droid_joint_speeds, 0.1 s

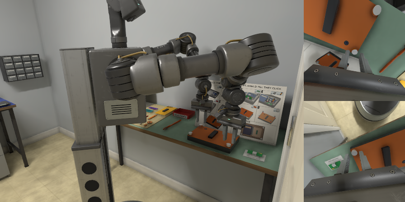R joints 100 10 -118 97 -63 7 142, 512 -99 867, 0 0 -100, -56 83 0, 30. L joints 107 12 -127 111 -53 5 -120, 469 128 868, 0 0 -100, -82 57 0, 30. Torso joints 714. Base. Camera 83 -805 1299, 11 95 -30, 99 -13 -4

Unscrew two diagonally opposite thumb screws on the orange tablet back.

[0.00, 0.00, 0.00, 0.00, 0.00, 0.00, 0.00, 0.73, -0.03, -0.01, 0.03, -0.04, -0.05, 0.00, -0.73, 0.73, 0.000, 0.000, 0.000, 0.00]
